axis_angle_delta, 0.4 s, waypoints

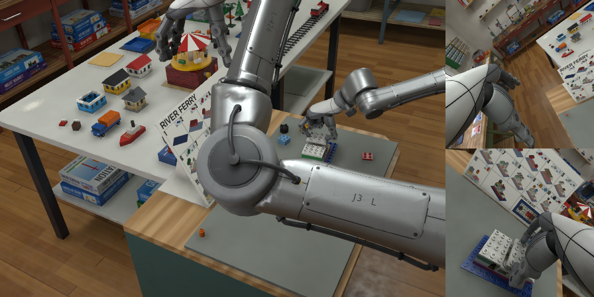R 558 -492 105, 1 1 -100, 100 -1 1, 28, tips 15 20 122, 17 81 123, 7 49 68, -11 47 60. L 675 -5 599, 0 0 -100, -100 0 0, 104, tips 9 10 133, 25 -112 135, 6 -113 135, -11 -113 131. Base. Camera 293 661 957, 37 -71 -60, -90 -42 -6

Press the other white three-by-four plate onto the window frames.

right position: -0.1 0.2 -0.5; rotation: -0.16 0.96 0.23 0.3; gripper: 1.3; thumb: 0.1 1.2 -0.2; index: 0.2 -1.2 -0.3; middle: 0.0 -0.1 0.1; ring: 0.0 -0.1 0.0
left position: 0.0 0.0 0.0; rotation: -0.64 -0.71 -0.28 0.1
base: 0.0 0.0 0.0
